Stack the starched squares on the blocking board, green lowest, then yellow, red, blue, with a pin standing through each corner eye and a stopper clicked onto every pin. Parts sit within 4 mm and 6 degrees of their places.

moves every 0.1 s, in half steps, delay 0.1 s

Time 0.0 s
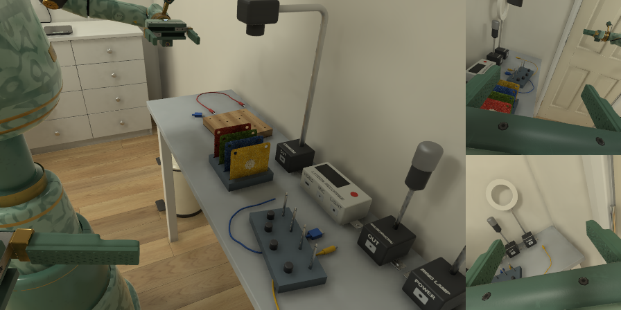C534 R488553276598512513511517402110e377545313 L466559473544506410410493456110e375535502

hold
B500502500
B499506500
B498512500
B497519500
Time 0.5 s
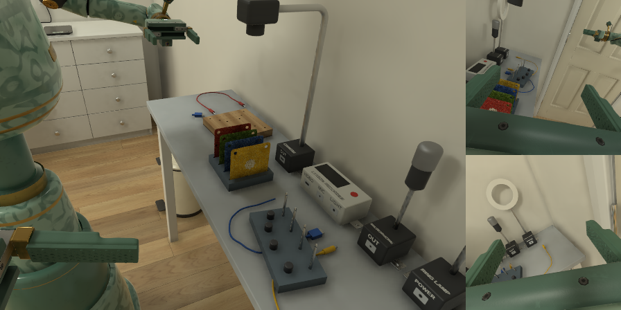C534 R487553277598512513511517402110e376545315 L465559475544507410410493456110e375535503

B496525500
B496530500
B495534500
B494538500
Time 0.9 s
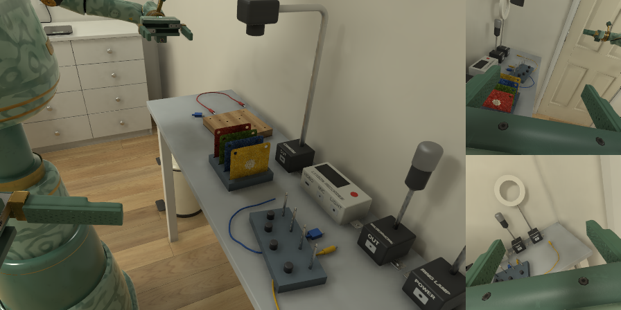C534 R481553288598512513511517402110e371545324 L459559485544506410410493456110e369535512

B494541500
B494543500
B494545500
B493545500
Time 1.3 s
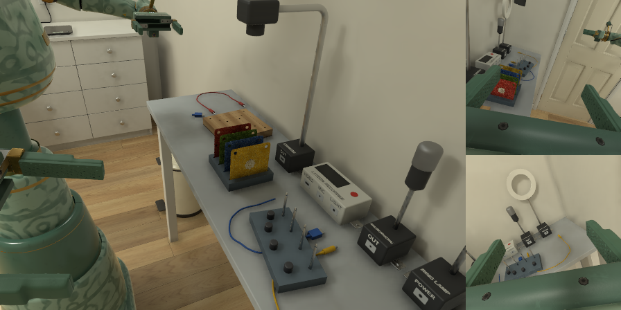C534 R471553304598512513511517402110e361545339 L450559501544506410410493456110e360535528

B493544501
B494542501
B495540500
B495537500
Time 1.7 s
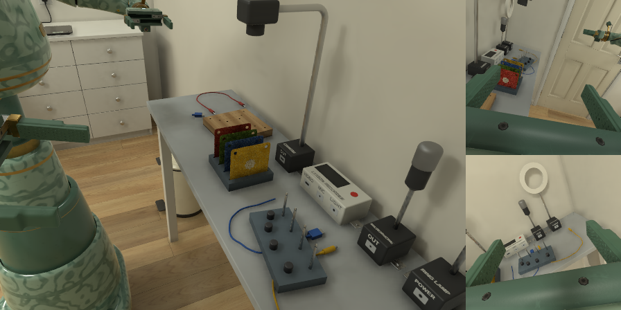C534 R461553321598512513511517402110e351545356 L439559518544506410410493456110e350535545

B495532500
B496527500
B497521500
B498515500
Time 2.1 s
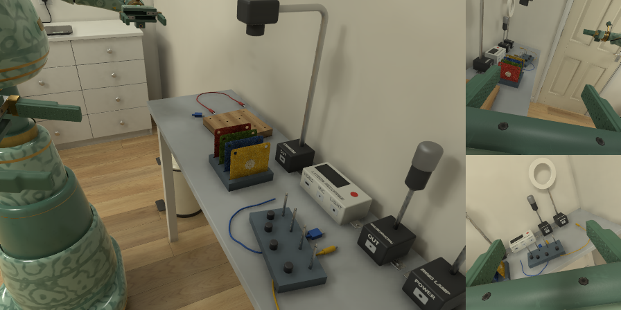C534 R454553332598512513511516402110e344545369 L432559530544506410410493456110e343535557

B499509500
hold
hold
hold
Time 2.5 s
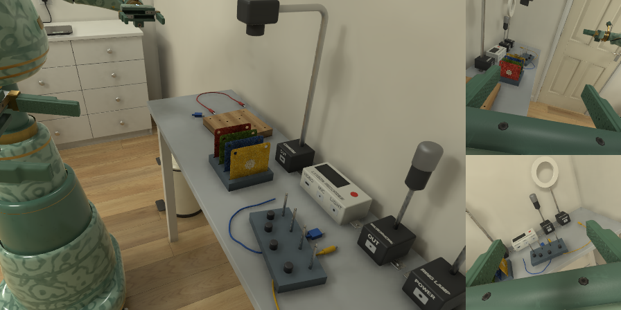C534 R453553335598512513511517402110e342545372 L431559533544506410410493456110e340535561

L500498500
R498498501
Re499506498 Le497506502
hold
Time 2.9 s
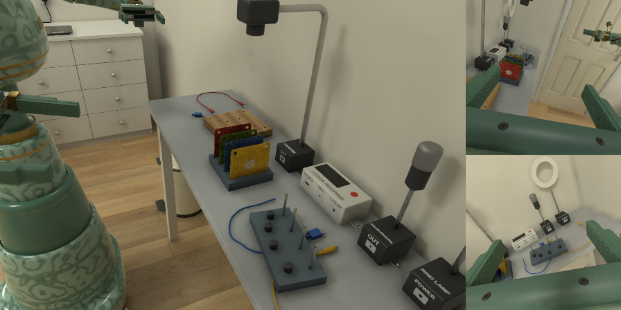C534 R453553335598512513511517402110e342545372 L431558533544506410410493456110e340535561

Re496510495 Le495512504
Re495512494 Le494514505
R500498500e495516494 Le493516508
R500496500e495516494 Le493516508
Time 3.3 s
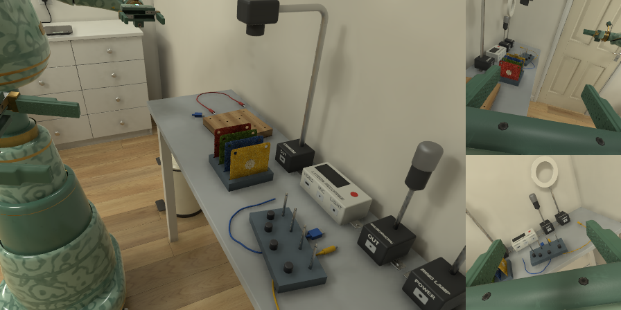C534 R453553335598512513511517402110e341548371 L431559532544506410411493456110e339537562

Re495518494 L500498500e493520508
Re495520491 Le493522508
Re495522491 Le493522508
Re495524491 L500498500e492524509
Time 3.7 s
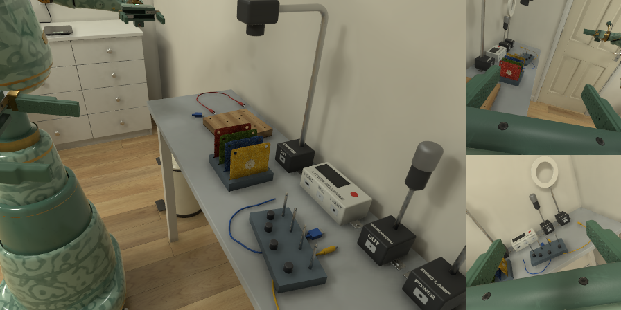C534 R453553335598512513511517402110e340552370 L431559532544507410411493456110e338542563

Re496524488 Le493526511
Re495526486 Le493528511
Re497526487 Le495530509
R500498500e497526487 Le496530511
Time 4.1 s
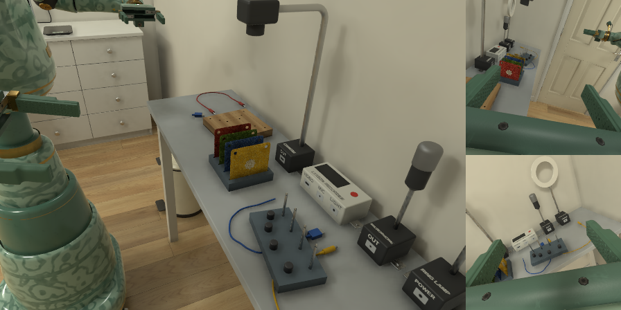C534 R453553335598512513511517402110e339557367 L431558532544507410411493456110e337547566

R500498500e497526487 L500498500e496528511
Re499526486 Le496528511
Re499526486 Le499528511
Re499526486 Le499530511
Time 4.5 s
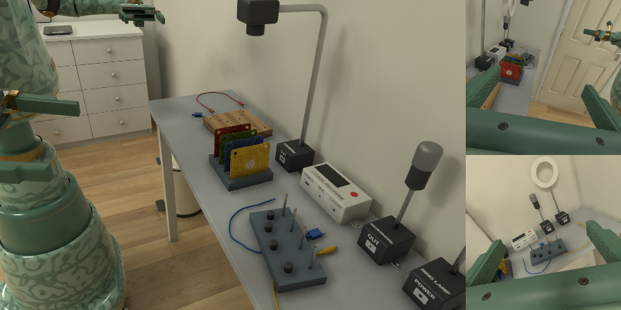C534 R453553335598513513511517402110e338563364 L431558533544507410411493456110e336553568

R500498500e499526486 L500498500e499530511
Re502526486 Le500530510
Re502524486 Le501528512
Re502524486 L500498500e501528512
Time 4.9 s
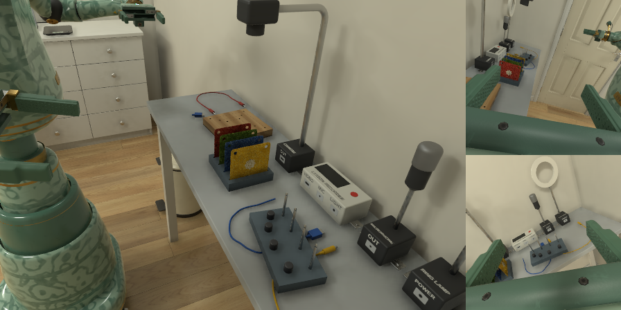C534 R453553335598513513511517402110e338568361 L431558532544507410411493456110e335560571

Re503524488 Le501530512
Re503524488 Le503528510
Re503522488 Le503528510
Re503522488 Le504528512
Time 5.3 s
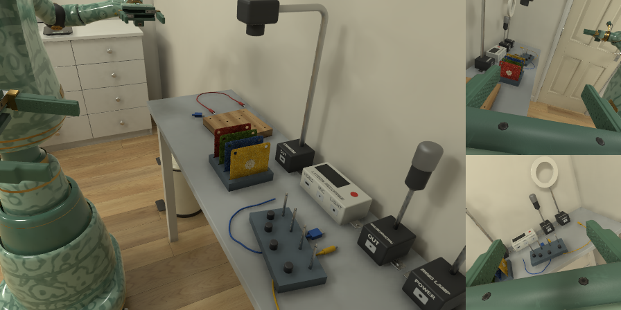C534 R453553335598513513511517402110e339573357 L431558533544507410411493456110e336566573

Re506524488 Le504528512
Re506522488 Le506528511
Re504520489 Le506528511
Re505520491 L500500497e507528512
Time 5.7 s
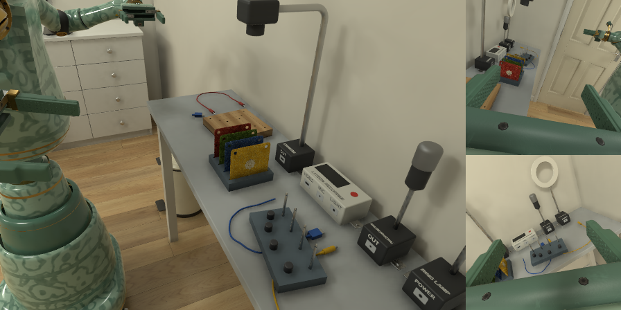C534 R453553335598513513511517402110e340578354 L431558533544507410411493456110e337572576

R500498500500500497500e507522489 Le507528512
Re507522489 Le507528512
Re510520490 Le509528511
R500500500e508518491 Le509526511
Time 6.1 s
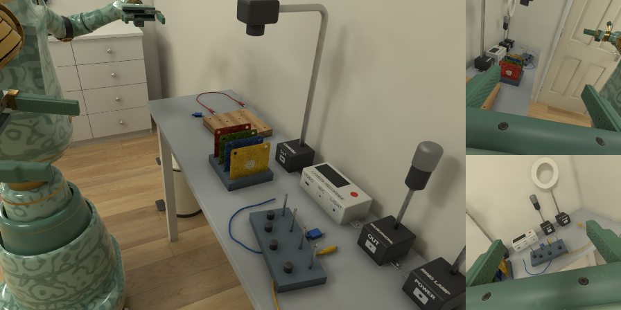C534 R453553335598512513511517402110e341582352 L431558532544507410411493456110e339578578

Re508516494 Le507520509
Re506514495 L500500500e506518508
Re506510495 Le506516505
R500502500e505510496 Le505514504
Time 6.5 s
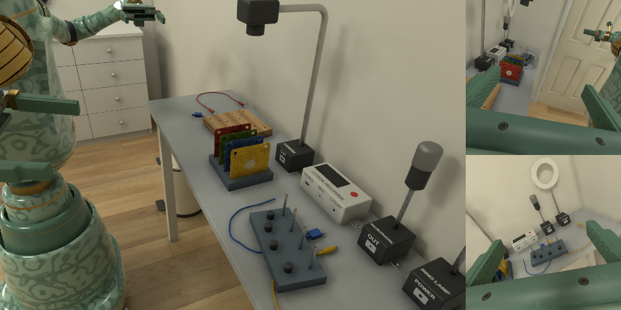C534 R453553335598512513511517402110e342585350 L431558532544507410411493456110e340583581

Re503508498 Le504512505
L500502500
Re503506498 Le502508503
hold
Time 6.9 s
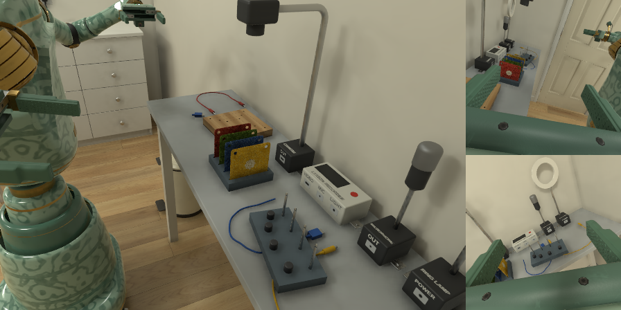C534 R453553335598512513511517402110e343587350 L431558532544507410411493456110e341585582

hold
hold
hold
hold
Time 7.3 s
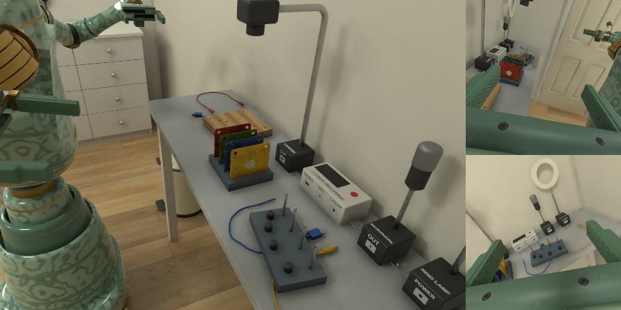C534 R453553335598512513511517402110e343587349 L431558532544507410411493456110e342586582

R500500500500500500460
R500500500500500500460
R500500500500500500460
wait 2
R500500500500500500460
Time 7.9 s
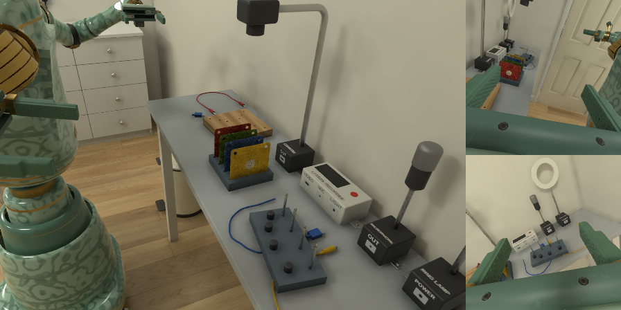C534 R453553335598512513511517402077e343587349 L431559532544507410411493456110e342586582

R500500500500500500460
R500500500500500500471
hold
hold
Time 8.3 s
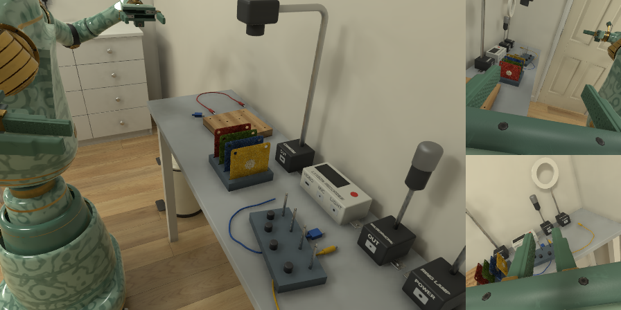C534 R453553335598512513511517402024e343587349 L431559532544507410410493456110e342586582

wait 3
R506496501502498496500
R512492503504496489500
R523486507506492482500e522520493
R535480509512490476500e527522489
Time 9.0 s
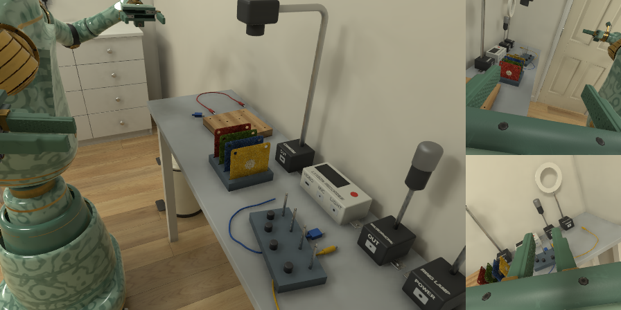C534 R455552336599506516514518403024e345589349 L431559532544507410411493456110e342586582

R541472506518488468500e543532487
R548466503522490460500e557542489
R557462501527492456500e570546489
R560462496532494457500e578546490
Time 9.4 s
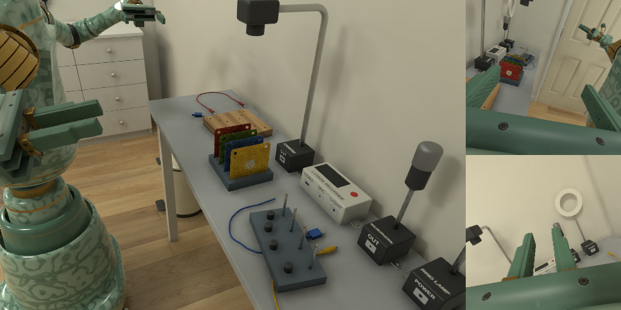C534 R465545337595477522528526408024e355596346 L431559532544507410411493456110e342586582

R568466490539498459500e586546494
R579476484549500465500e594542497
R589492484556500474500e598538502
R603514489561500488500e600532508
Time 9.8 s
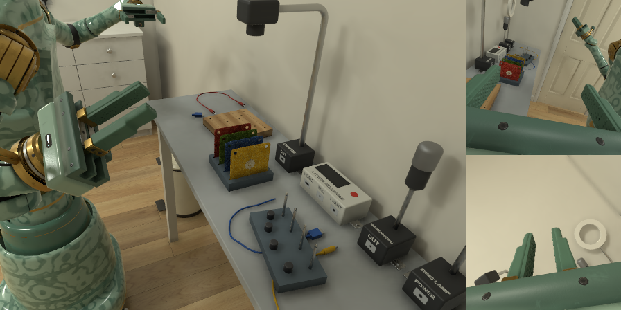C534 R482538334583446512540545420024e374605344 L431559532544507410411493456110e342586582

R616536503567498501500e599526514
R628558524567492514500e598518518
R637578553563486529500e598512518
R639592587553482542500e596502519
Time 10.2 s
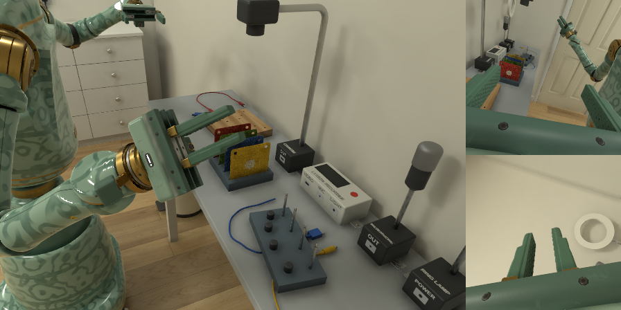C534 R509548337585449488540578453024e396612347 L431559532544507410411493456110e342586582

R632600620542476554500e593492519
R614602647530472561500e592482517
R592606667516466566500e588476515
R563604672499464567500e583466512
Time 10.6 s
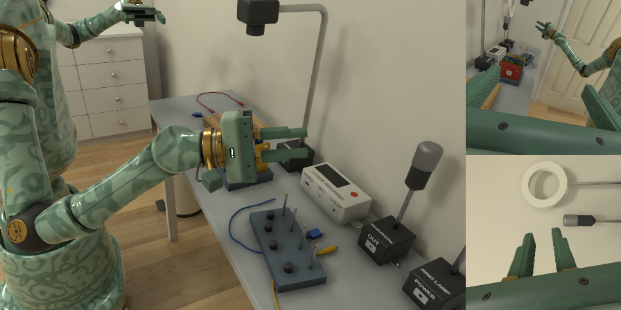C534 R536569365599490496510598483024e418611352 L431559532544507410411493456110e342586582

R534598661480462566500e576458507
R507592636464458564500e570448502
R486584602447456559500e563442496
R472572562437456552500e554440491
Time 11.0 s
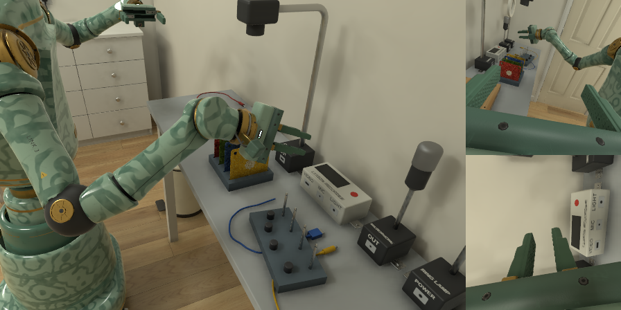C534 R543590397590538520471588461024e435603355 L431559532544507410411493456110e342586582

R466560521432456546500e544440488
R464546493433458537500e535442486
R463534473437460534500
R466524460445462530500
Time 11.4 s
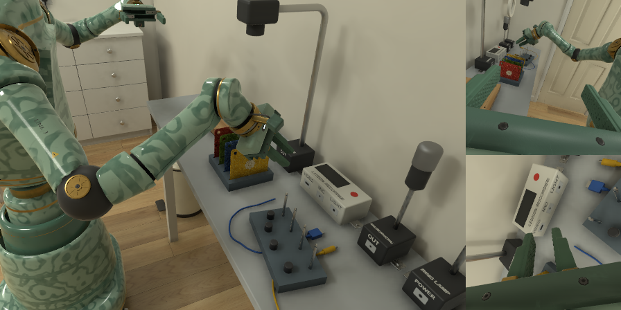C534 R536603401567573515469545416024e444591353 L431559532544507410411493456110e342586582

R471514457452466527500
R474508457460474524500e511464489
R479504463471480518500e507468489
R486500473480484513500e502482493
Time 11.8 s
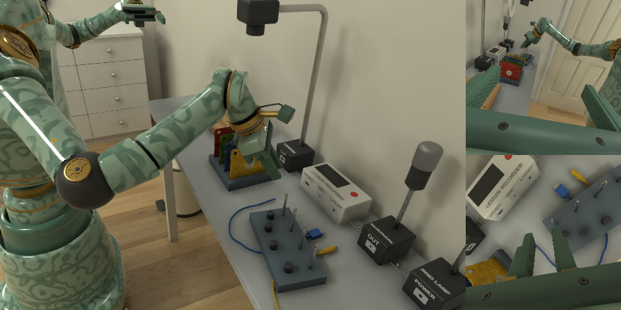C534 R530606391549587500486508401024e447582350 L431559532544507410411493456110e342586582

R491498482486490508500e503488498
hold
hold
hold
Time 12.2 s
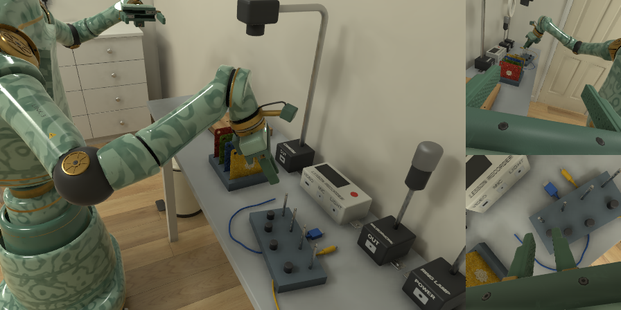C534 R528606388545589496492500400024e448579349 L431559532544507410411493456110e342586582

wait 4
R507518502
R517540502
R527556502501498502500
R530562502
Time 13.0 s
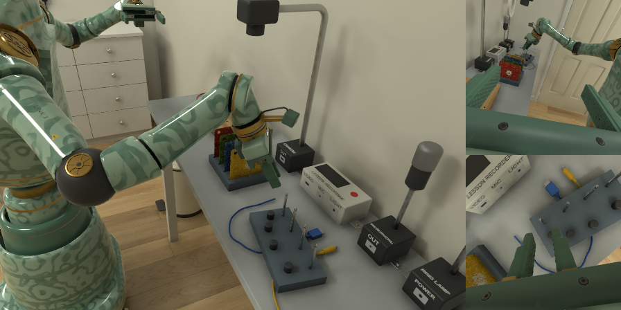C534 R530611389545589496492500400024e448581351 L431559532544507410411493456110e342586582

R527556502
R521546501
R517540499
R516532498
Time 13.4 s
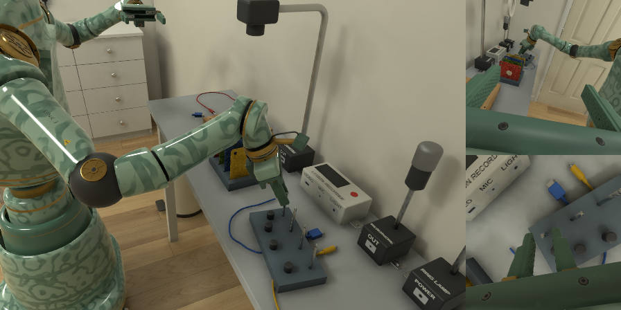C534 R536623389544590497493500400024e450586356 L431559532544507410411493456110e342586582

R509518498
hold
hold
R500498500499500498476
